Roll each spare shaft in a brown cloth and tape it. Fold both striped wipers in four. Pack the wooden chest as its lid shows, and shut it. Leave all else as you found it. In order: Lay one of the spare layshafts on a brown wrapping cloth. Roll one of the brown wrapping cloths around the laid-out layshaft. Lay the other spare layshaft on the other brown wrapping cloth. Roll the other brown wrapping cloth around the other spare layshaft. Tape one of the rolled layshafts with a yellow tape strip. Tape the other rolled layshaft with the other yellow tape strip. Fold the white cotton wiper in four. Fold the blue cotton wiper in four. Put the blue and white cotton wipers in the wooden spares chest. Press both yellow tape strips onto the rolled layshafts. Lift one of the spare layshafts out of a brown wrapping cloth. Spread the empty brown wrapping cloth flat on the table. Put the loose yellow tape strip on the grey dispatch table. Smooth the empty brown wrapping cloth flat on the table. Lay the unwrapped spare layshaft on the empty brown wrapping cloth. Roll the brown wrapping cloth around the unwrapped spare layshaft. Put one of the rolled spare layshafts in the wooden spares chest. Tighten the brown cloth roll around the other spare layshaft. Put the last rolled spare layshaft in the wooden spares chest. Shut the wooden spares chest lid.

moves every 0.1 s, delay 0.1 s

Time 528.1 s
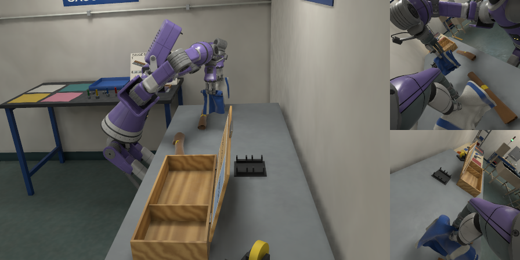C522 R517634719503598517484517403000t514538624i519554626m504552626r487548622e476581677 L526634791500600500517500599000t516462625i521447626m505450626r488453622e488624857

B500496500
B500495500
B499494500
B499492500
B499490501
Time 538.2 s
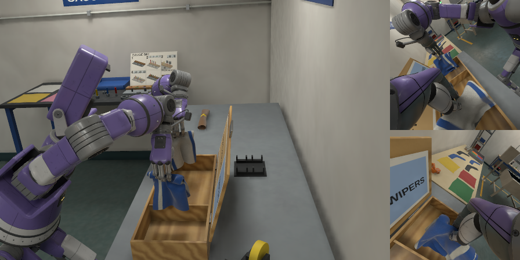C522 R470638494502598517489517402000t514538624i519554626m504552626r487548622e428584452 L472634574500600499512500599000t516462625i521447626m505450626r488453622e432624638

R505520491
R504522494
R503523495
R503524496
R502523497e503507498
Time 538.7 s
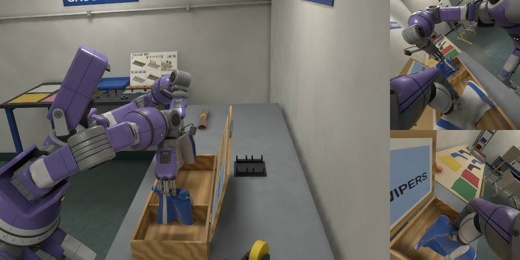C522 R473650489502598517489517402000t514538624i519554626m504552626r487548622e430591448 L472634574500600499512500599000t516462625i521447626m505450626r488453622e432624638

R501523497
R500523496501500499500
R500523495502500499500
R499523493503500499500
R499522491504500499500
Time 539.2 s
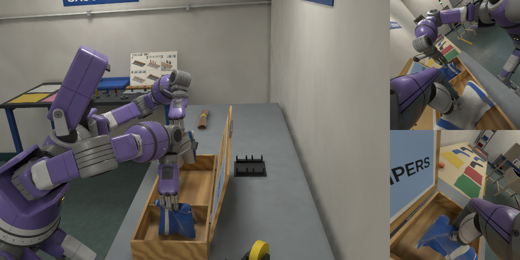C522 R473662488502598519489519402000t514538624i519554626m504552626r487548622e431596445 L472634574500600499512500599000t516462625i521447626m505450626r488453622e432624638

R498522489506500499500
R498521487508500499500
R498518487508500499500
R498514487506500499500
R498511490505500499500
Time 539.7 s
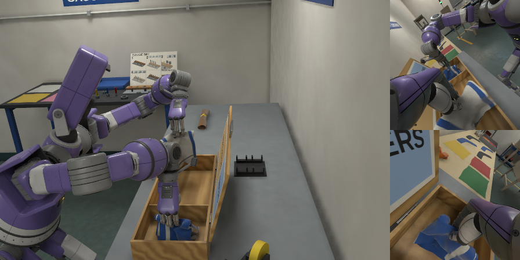C522 R473672482504595530490530405000t514538624i519554626m504552626r487548622e427603435 L472634574500600499512501599000t516462625i521447626m505450626r488453622e432624638

R499507493
R499504496502500500500
hold
R500500500
hold
